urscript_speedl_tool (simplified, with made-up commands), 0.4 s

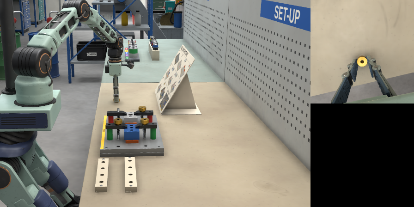R -192 601 2080, 1 100 0, 7 -1 -100, 30. Base. Camera 630, 0 29 96, 100 -1 0

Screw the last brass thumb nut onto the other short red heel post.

speedl(in_tool([0.002, 0.033, -0.055, 0.01, -0.02, -0.02]), a=5)
rq_move(220)
set_base([0.000, 0.000, 0.000])
